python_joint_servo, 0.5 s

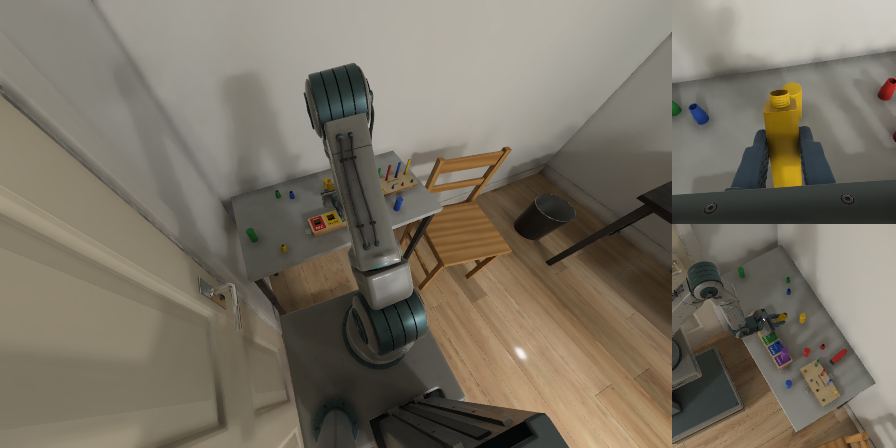R joints -2 43 -12 135 -12 -56 11, 579 -55 111, 84 0 -55, -1 -100 -1, 26. Torso joints 595. Base. Head -19 55. Camera -9 126 775, 54 -18 -82, -32 -95 0
arm.servo_j([-0.034, 0.752, -0.214, 2.359, -0.217, -0.975, 0.188])
arm.gripper.move(0.026)
torso.move(0.595)
base.move(0.000, 0.000, 0.000)
head.move(-0.330, 0.966)

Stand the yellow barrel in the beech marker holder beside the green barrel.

arm.servo_j([0.011, 1.127, -0.154, 2.475, -0.172, -1.936, 0.074])
arm.gripper.move(0.021)
